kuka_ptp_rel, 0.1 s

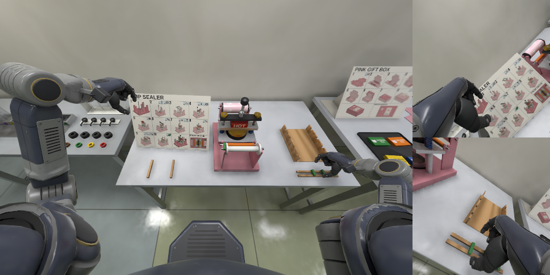R joints 100 48 -69 77 70 -68 -35, 393 -540 815, 1 11 -99, 100 -1 1, 38, tips 15 10 124, 15 83 125, 6 44 74, -10 40 66, -21 39 60. L joints 55 60 -36 112 57 -95 8, 500 271 1098, 25 -7 -97, -93 25 -26, 25, tips 15 -19 124, 15 -75 126, 6 -43 74, -10 -40 66, -21 -39 59. Torso joints 559. Base. Head 0 52. Camera 108 -1 1413, 61 0 -79, 0 -100 0

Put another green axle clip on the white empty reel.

R: PTP_REL {A1 -0.15, A2 0.13, A3 0.04, A4 -0.34, A5 0.08, A6 -0.11, A7 -0.19}
R: GRIP(38.3)
